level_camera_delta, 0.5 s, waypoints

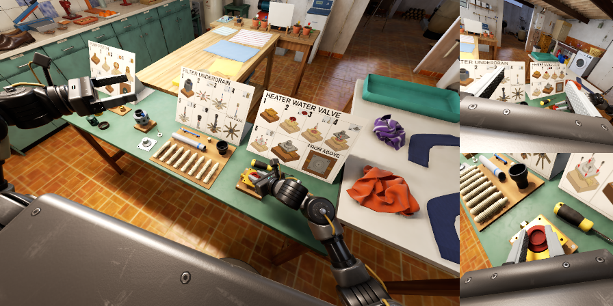R 105 618 367, -40 62 68, 86 0 51, 31. L -277 257 427, 85 7 52, 53 -5 -85, 110. Base. Camera 703, 0 79 62, 100 0 0

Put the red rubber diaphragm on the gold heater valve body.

R500507500500500500495 L501500500 B500500500
